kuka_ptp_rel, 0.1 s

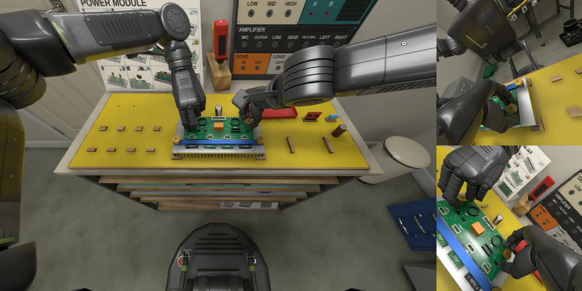R joints 145 35 -126 124 75 -50 76, 481 -94 78, -1 -1 -100, 95 31 -1, 29, tips 15 26 125, 24 69 126, 6 70 125, -10 41 60, -21 40 54. L joints 121 20 -110 73 144 -98 -114, 485 91 76, 0 1 -100, 95 31 0, 27, tips 16 -25 125, 24 -68 125, 6 -68 125, -10 -42 57, -22 -41 52. Torso joints 149. Base. Head 0 45. Camera 181 -1 410, 54 0 -84, 0 -100 0

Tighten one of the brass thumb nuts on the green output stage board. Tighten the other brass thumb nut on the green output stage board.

R: PTP_REL {A1 -0.73, A2 1.74, A3 0.20, A4 -1.63, A5 5.97, A6 3.43, A7 -13.36}
R: GRIP(28.8)
R: SET_middle({middle_x -0.3, middle_y -1.4, middle_z 0.0})
R: SET_ring({ring_x 0.0, ring_y 0.3, ring_z 2.3})
L: PTP_REL {A1 -0.17, A2 2.40, A3 0.99, A4 2.28, A5 -0.41, A6 3.77, A7 6.41}
L: GRIP(28.3)
L: SET_thumb({thumb_x -1.2, thumb_y 1.1, thumb_z 0.0})
L: SET_ring({ring_x 0.1, ring_y 2.5, ring_z 1.0})
L: SET_little({little_x 0.8, little_y 2.4, little_z 2.0})
